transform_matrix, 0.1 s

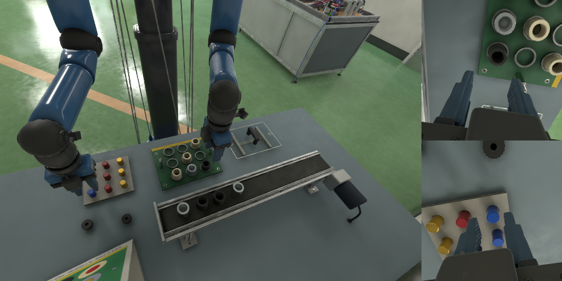R 435 -266 65, 0 0 -100, 13 -99 0, 32. L 413 116 117, 0 0 -100, -99 -13 0, 46. Base. Camera 754 -46 614, -59 26 -76, 26 96 12
right matrix: 0.991 0.132 -0.004 0.435 0.132 -0.991 -0.002 -0.266 -0.004 0.001 -1.000 0.065; gripper: 0.032
left matrix: 0.130 -0.992 0.001 0.413 -0.992 -0.130 0.001 0.116 -0.001 -0.001 -1.000 0.117; gripper: 0.046
base: 0.000 0.000 0.000

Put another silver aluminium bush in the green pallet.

left matrix: 0.130 -0.992 0.000 0.460 -0.992 -0.130 0.001 0.128 -0.001 0.000 -1.000 0.132
